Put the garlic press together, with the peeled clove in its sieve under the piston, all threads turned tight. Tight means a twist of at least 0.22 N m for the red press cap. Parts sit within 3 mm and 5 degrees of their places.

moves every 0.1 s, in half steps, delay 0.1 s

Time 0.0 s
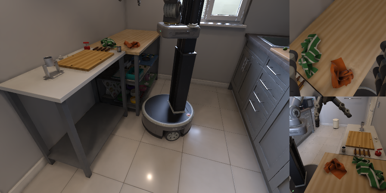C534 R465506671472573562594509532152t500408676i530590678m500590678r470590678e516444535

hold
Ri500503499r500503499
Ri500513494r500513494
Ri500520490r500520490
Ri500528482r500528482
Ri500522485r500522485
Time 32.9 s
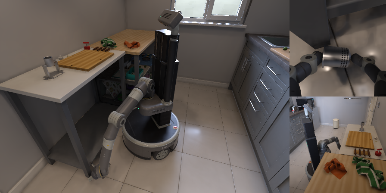C534 R398819421458583537561496579052t500460676i530623658m500536678r470625656e455678440

Rt500505500m500495500
Rt500505500m500494500
Rt500502499m500496499r500499501
Rt500506498i500499501m500489497r500495504
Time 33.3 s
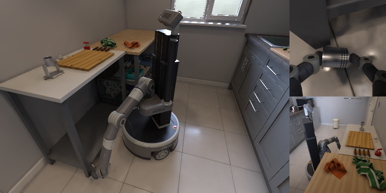C534 R398819421458583537561496579043t500465676i530623658m500531679r470625657e455678440

Rt500510497i500495504m500483494r500493506
Rt500511497i500491507m500483494r500493506
R502498500t500513497i500491507m500483495r500492506
R510490500500498500500i500492506r500492506
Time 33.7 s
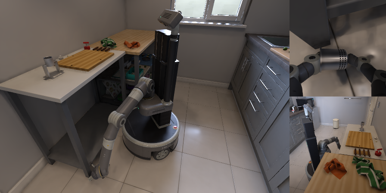C534 R398819421458583537561496579034t500470674i530616665m500526677r470617663e455678440

R521482499498496500500t500509499i500492505m500483495r500492506
R532474503499490498500t500507499i500492505m500481494r500492505
R541468509500484498500i500492505r500492505
R550464514500480498500i500492505r500492505e545432465
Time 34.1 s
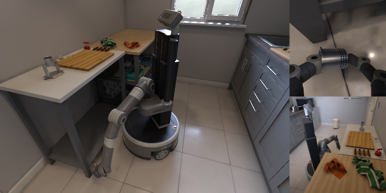C534 R405813422455583533555497583032t500472674i530606671m500527678r470607670e459667435

R556464517500476498500i500493504r500492505
R555462519499476498500
R553464520499476498500
R550464522500474498500t500505499i500498501
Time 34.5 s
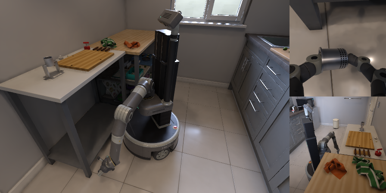C534 R417805426451585522538497593031t500472674i530600675m500527678r470600675e474652428

R548464521500474498500
R543464518500478498500
R539464517500480498500e595476487
R533464516500482498500e573478494
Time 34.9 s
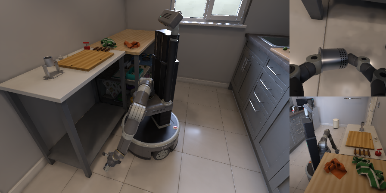C534 R427797430450585513520497598032t500472674i530598675m500527678r470599675e497646423

R525466514502488499500e533466501
R514474509502494499500e499468504
Re498486501
R500498502
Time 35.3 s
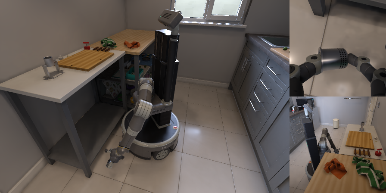C534 R431792431450586510514496599032t500472674i530598675m500527678r470599675e501640423

hold
hold
R500498500
R500494500
R500486500e500488500
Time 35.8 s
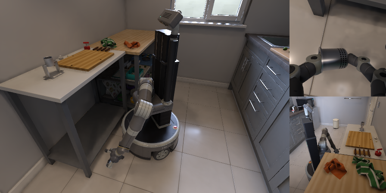C534 R431791431450586511514496599032t500472674i530598675m500527678r470599675e501640423

R500480502e498480500
R500476500e498476500
R500470500e498470500
R500462500e500462500
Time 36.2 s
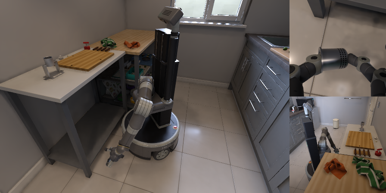C534 R431787431450586511514496599032t500472674i530598675m500527678r470599675e501634423

R500458500i500499500m500480493e500458500
R500454500e500454500
R500448500e502448500
R500446500i500497501e502446500
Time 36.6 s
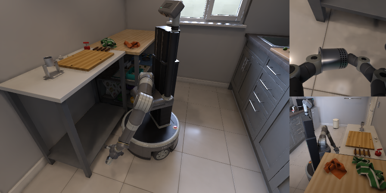C534 R431776431450586511514496599031t500472674i530597675m500526678r470599675e501623424

R500450500e502450500
R500456500e500458500
R500456500e500458500
R500456500e500458500
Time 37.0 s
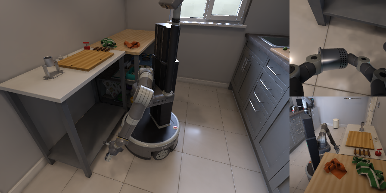C534 R431765431450586511514496599031t500472674i530595676m500526678r470599675e501613424

R500458500e500458500
R500462500e500462500
R500462500e500464500
R500462500e500462500
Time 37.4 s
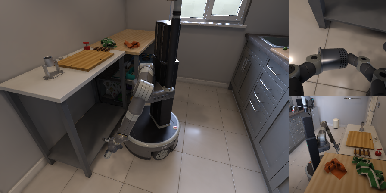C534 R431756432450586511514496599031t500472674i530595676m500526678r470599675e501604424

R500462500e500462500
R500462500e500462500
R500462500e500462500
R500462500e500462500
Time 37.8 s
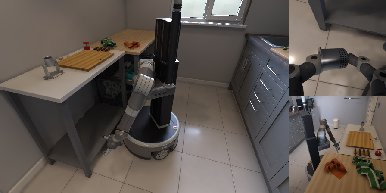C534 R431748431450586511514496599031t500472674i530595676m500526678r470599675e501595424

R500462500e500462500
R500462500e500462500
R500462502e500462500
R500462502e500462500
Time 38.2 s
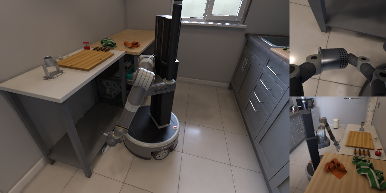C534 R431739431450586511514496599031t500472674i530595676m500526678r470599675e501587424

R500462500e500462500
R500462500e500462500
R500462500e500462500
R500462500t500505500m500480492e500462500
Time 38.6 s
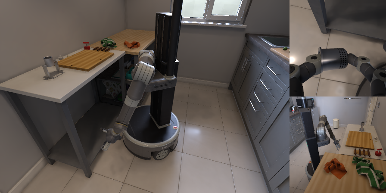C534 R431731432450586511514496599031t500472674i530595676m500526678r470599675e501578424

R500462500e500464500
R500464500e500464500
R500464500e500464500
R500462500e502462500
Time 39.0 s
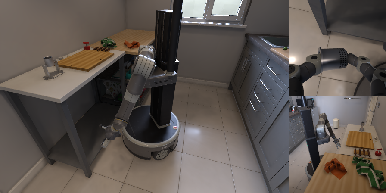C534 R431722432450586511514496599032t500472674i530595676m500526678r470599675e501570424

R500464500e502466500
R500468500e500468500
R500468500e500468500
R500468500e500468500
